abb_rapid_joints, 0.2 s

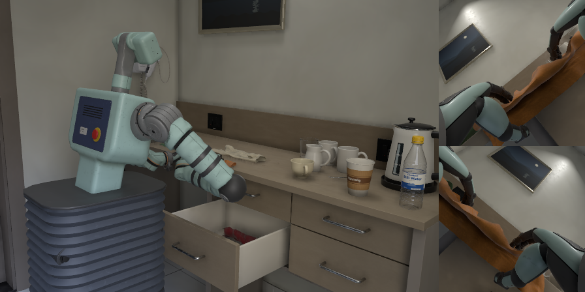R joints 41 43 -70 129 -20 -95 121, 472 -77 824, 76 17 -62, 63 0 77, 51, tips 12 10 104, 18 73 105, 3 74 105. L joints 41 40 -70 128 -20 -96 120, 471 61 823, 77 -17 -62, -63 0 -78, 52, tips 13 -11 104, 18 -74 105, 3 -76 105. Torso joints 163. Base. Camera -674 -1306 1259, 67 71 -20, 73 -69 2
T_ROB_R: MoveAbsJ [40.7,43.4,-69.6,129.2,-20.2,-94.8,120.8], vmax, fine, tool0;
T_ROB_R: g_MoveTo 50.6;
T_ROB_R: Set_thumb [12.5,10.5,104.4];
T_ROB_R: Set_index [17.8,72.9,105.2];
T_ROB_R: Set_middle [3.3,74.5,105.4];
T_ROB_L: MoveAbsJ [41.5,40.2,-70.2,127.5,-20.4,-95.7,120.3], vmax, fine, tool0;
T_ROB_L: g_MoveTo 51.7;
T_ROB_L: Set_thumb [12.6,-11.0,104.3];
T_ROB_L: Set_index [18.1,-74.2,104.9];
T_ROB_L: Set_middle [3.5,-76.3,105.2];
Set_torso [162.7];
Set_base [0.0,0.0,0.0];

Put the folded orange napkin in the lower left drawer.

T_ROB_R: MoveAbsJ [40.8,43.3,-69.8,128.6,-21.5,-94.4,121.4], vmax, fine, tool0;
T_ROB_R: g_MoveTo 46.1;
T_ROB_R: Set_thumb [13.0,16.9,103.9];
T_ROB_R: Set_index [17.7,70.5,105.2];
T_ROB_R: Set_middle [3.3,74.3,104.4];
T_ROB_L: MoveAbsJ [41.6,40.3,-70.4,127.2,-21.5,-95.6,120.6], vmax, fine, tool0;
T_ROB_L: g_MoveTo 48.2;
T_ROB_L: Set_thumb [12.6,-11.2,104.3];
T_ROB_L: Set_index [18.1,-69.9,105.4];
T_ROB_L: Set_middle [3.4,-75.6,105.1];
Set_base [0.1,-0.1,0.0];
